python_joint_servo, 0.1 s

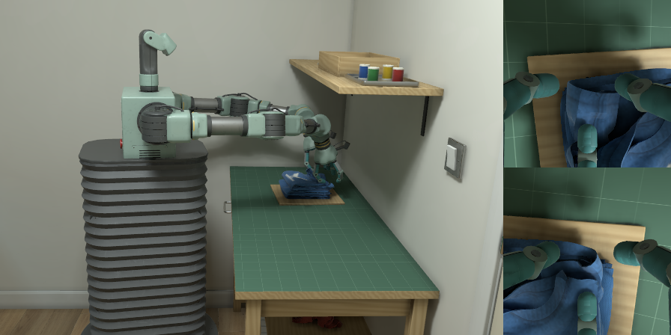R joints 90 2 -103 45 -107 67 -30, 724 4 96, 37 19 -91, -48 -80 -36, 51, tips 0 -34 146, 29 17 147, -29 17 146. L joints 86 19 -91 48 -107 72 -60, 735 136 96, 33 -26 -91, 31 -88 36, 52, tips 0 34 147, 30 -17 147, -29 -17 147. Torso joints 313. Base. Camera -7 -1765 672, 21 94 -28, 98 -22 3
right.servo_j([1.579, 0.042, -1.801, 0.792, -1.859, 1.174, -0.527])
right.gripper.move(0.051)
right.move_thumb(0.000, -0.034, 0.146)
right.move_index(0.029, 0.017, 0.147)
right.move_middle(-0.029, 0.017, 0.146)
left.servo_j([1.509, 0.325, -1.595, 0.834, -1.867, 1.261, -1.047])
left.gripper.move(0.052)
left.move_thumb(0.000, 0.034, 0.147)
left.move_index(0.030, -0.017, 0.147)
left.move_middle(-0.029, -0.017, 0.147)
torso.move(0.313)
base.move(0.000, 0.000, 0.000)

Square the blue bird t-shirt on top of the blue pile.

right.servo_j([1.576, 0.037, -1.804, 0.781, -1.880, 1.137, -0.511])
right.move_thumb(0.000, -0.034, 0.147)
right.move_index(0.030, 0.017, 0.147)
right.move_middle(-0.029, 0.017, 0.147)
left.servo_j([1.505, 0.314, -1.583, 0.809, -1.869, 1.228, -1.054])
left.move_thumb(0.000, 0.035, 0.146)
left.move_index(0.029, -0.017, 0.146)
